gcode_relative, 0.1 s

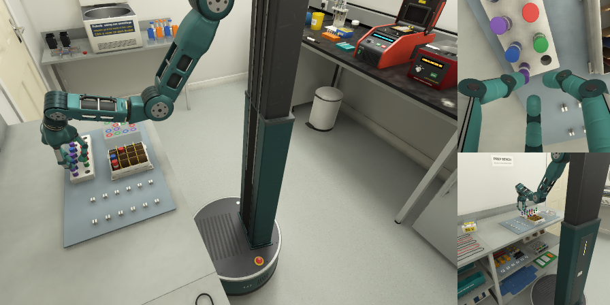R 581 22 97, -1 0 -100, -77 63 1, 26, tips 0 -21 152, 18 11 152, -18 11 153. Base. Camera 238 793 705, -19 -73 -65, -97 25 0

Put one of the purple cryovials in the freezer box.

G91 G1 X2.4 Y-0.3 Z-6.9 A0.0 B0.0 C0.0 S25.8
